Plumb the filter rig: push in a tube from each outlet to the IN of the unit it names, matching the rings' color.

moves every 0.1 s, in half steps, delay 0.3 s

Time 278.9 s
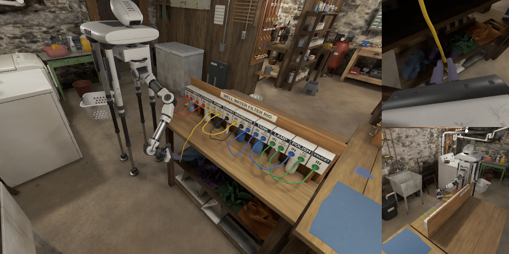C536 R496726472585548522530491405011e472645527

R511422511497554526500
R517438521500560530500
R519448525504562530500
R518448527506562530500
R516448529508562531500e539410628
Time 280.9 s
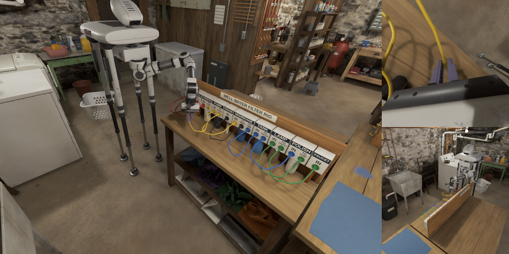C536 R507669498498599487400497492011e497594593

R549482551529560486500e500500494
R555490551527560484500
R559494551525560479500
R561500552521556479500e497494524
R557504547513538485500e504518532
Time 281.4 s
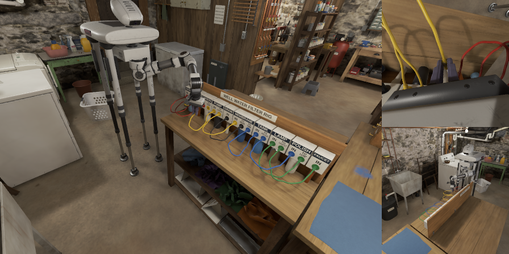C536 R518660511507599515412499548011e496592590

R548510539506518492500e506526532
R529508524502506498500
hold
hold
hold
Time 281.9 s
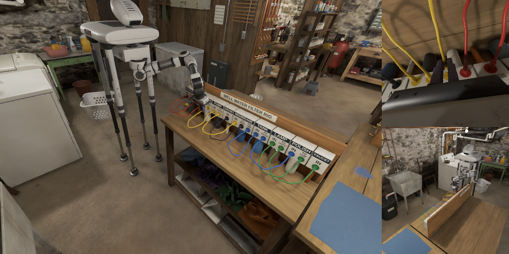C536 R532660522525594522433500575011e496593596

hold
R502494500498500502500
R502490500496500504500
R506492502
R508498506
R512500509
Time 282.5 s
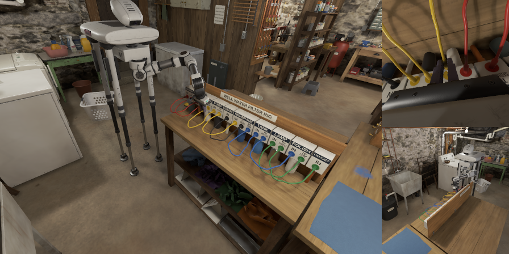C536 R532660523525594522434500575011e496593597

R511500511
R513500511
R513500513
hold
hold
